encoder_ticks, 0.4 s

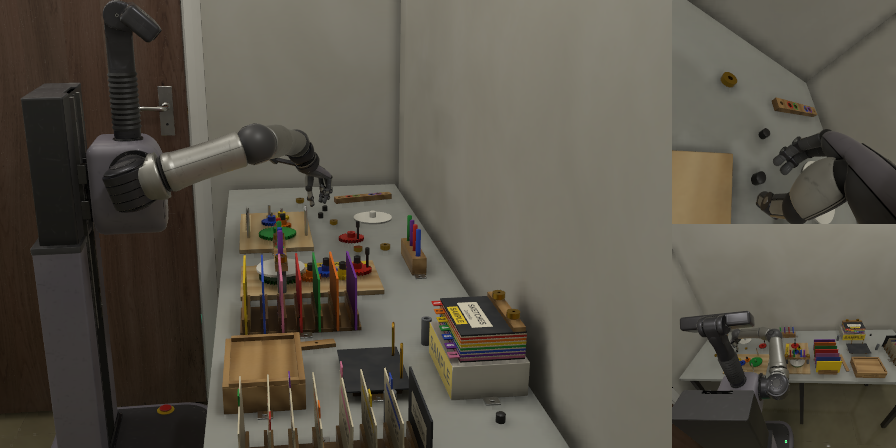R joints 107 -1 72 77 87 47 -139, 509 216 51, -1 -1 -100, 72 69 -1, 30, tips 13 18 104, 20 61 105, 5 60 105, -8 34 56. Torso joints 599. Base. Camera 302 -1890 655, 12 95 -30, 99 -12 -1
3267,2035,2867,2927,3043,2578,471,30,13,18,104,20,61,105,5,60,105,-8,34,56,599,0,0,2048

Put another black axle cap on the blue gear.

3238,2007,2861,2875,3043,2562,436,30,13,18,104,20,61,105,5,60,105,-8,34,56,599,0,0,2048
